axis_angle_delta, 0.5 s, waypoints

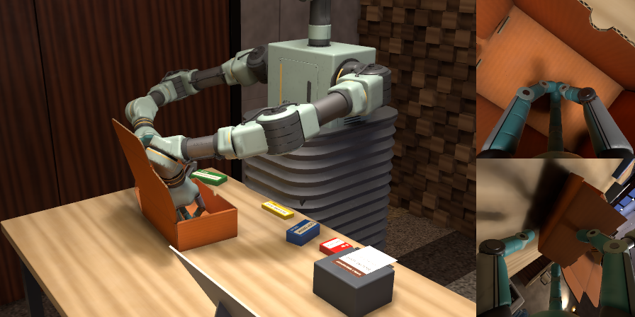R 484 -188 90, 30 80 -52, 7 53 85, 76, tips 0 -46 147, 39 23 146, -40 23 147. L 493 29 16, -37 -16 -91, -81 54 24, 0, tips 0 7 147, 7 -2 146, -4 -2 145. Base. Camera 1166 1147 657, -56 -76 -34, -80 60 -1

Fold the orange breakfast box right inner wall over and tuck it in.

right position: 1.0 5.3 1.2; rotation: 0.40 0.89 -0.22 0.1; gripper: 8.8; thumb: 0.0 -0.5 0.0; index: 0.8 0.5 0.0; middle: -0.4 0.2 0.0
left position: -0.3 0.1 -1.4; rotation: 0.79 0.40 -0.47 0.4; gripper: 1.5; thumb: 0.0 -1.9 -1.0; index: -2.1 1.0 -1.4; middle: 1.9 1.1 -1.3
base: 0.0 0.0 0.0
